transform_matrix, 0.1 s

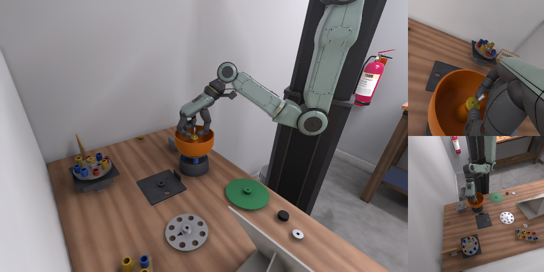R 312 -327 1001, 9 6 -99, 76 -65 3, 10, tips 23 35 129, 24 75 131, 8 53 81, -13 50 72. Base. Camera 885 104 1401, -73 -49 -48, -57 82 3
matrix: 0.642 0.762 0.087 0.312 0.760 -0.647 0.061 -0.327 0.103 0.027 -0.994 1.001; gripper: 0.010; thumb: 0.023 0.035 0.129; index: 0.024 0.075 0.131; middle: 0.008 0.053 0.081; ring: -0.013 0.050 0.072
base: 0.000 0.000 0.000

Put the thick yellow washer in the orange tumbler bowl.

matrix: 0.652 0.758 0.024 0.312 0.758 -0.652 -0.009 -0.327 0.009 0.024 -1.000 0.995; gripper: 0.007; thumb: 0.023 0.036 0.128; index: 0.024 0.072 0.130; ring: -0.013 0.049 0.072
